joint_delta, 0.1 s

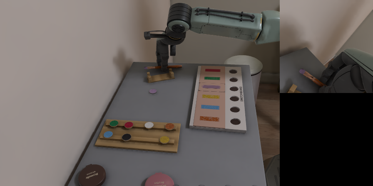R joints -2 22 79 -34 -86 76, 684 -90 23, 10 3 -99, 27 -96 0, 3, tips 19 44 148, 30 67 150, 9 67 149, -14 52 68. Torso joints 671. Base. Camera 546 811 548, 21 -79 -58, -98 -19 -11

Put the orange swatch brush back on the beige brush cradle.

R501499496500504502497t503523492i498488496m499488494r500500500 B500500500
